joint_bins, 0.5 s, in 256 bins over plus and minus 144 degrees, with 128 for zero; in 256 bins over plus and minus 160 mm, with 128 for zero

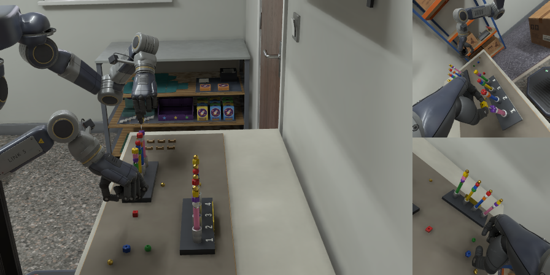R joints -91 -53 99 120 47 -79 19, 423 -318 890, 0 0 -100, 100 1 0, 14, tips 17 26 106, 17 68 108, 7 44 74, -10 40 66, -21 39 59. L joints 34 55 -50 101 81 -101 -37, 416 82 955, 0 0 -100, 0 100 0, 2, tips 15 -34 124, 16 -59 125, 7 -44 64, -10 -42 58, -22 -41 52. Torso joints 529. Base. Camera 631 -1270 1462, -1 92 -39, 100 0 -3

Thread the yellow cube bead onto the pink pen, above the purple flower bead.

128 128 128 128 128 128 128 38 128 128 128 128 128 128 128 128 128 128 128 128 128 128 128 129 125 127 129 126 129 126 0 128 128 128 128 128 128 128 128 128 128 128 128 128 128 128 128 128 128 128
